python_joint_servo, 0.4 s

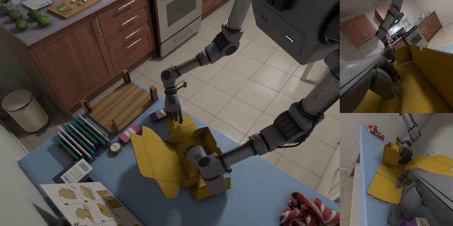R joints -4 13 76 66 -74 -99, 328 -217 7, 4 22 -97, 18 96 23, 29, tips 15 16 109, 24 77 110, 5 44 74, -11 40 66, -27 37 60. L joints -1 -7 72 57 -78 -104, 324 22 23, 1 -41 -91, -4 91 -41, 18, tips 16 -32 123, 22 -65 125, 5 -64 125, -12 -65 122, -32 -66 110. Torso joints 736. Base. Camera 548 478 963, -16 -61 -78, -94 32 -6
right.servo_j([-0.067, 0.233, 1.325, 1.161, -1.283, -1.734])
right.gripper.move(0.029)
right.move_thumb(0.015, 0.016, 0.109)
right.move_index(0.024, 0.077, 0.110)
right.move_middle(0.005, 0.044, 0.074)
right.move_ring(-0.011, 0.040, 0.066)
right.move_little(-0.027, 0.037, 0.060)
left.servo_j([-0.014, -0.115, 1.262, 0.992, -1.355, -1.818])
left.gripper.move(0.018)
left.move_thumb(0.016, -0.032, 0.123)
left.move_index(0.022, -0.065, 0.125)
left.move_middle(0.005, -0.064, 0.125)
left.move_ring(-0.012, -0.065, 0.122)
left.move_little(-0.032, -0.066, 0.110)
torso.move(0.736)
base.move(0.000, 0.000, 0.000)

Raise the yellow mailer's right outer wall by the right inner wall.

right.servo_j([-0.069, 0.209, 1.326, 1.136, -1.277, -1.731])
right.gripper.move(0.030)
right.move_little(-0.027, 0.038, 0.059)
left.servo_j([-0.004, -0.109, 1.219, 1.008, -1.339, -1.851])
left.gripper.move(0.046)
left.move_thumb(0.010, -0.004, 0.125)
left.move_middle(0.005, -0.065, 0.125)
left.move_ring(-0.013, -0.066, 0.122)
torso.move(0.735)
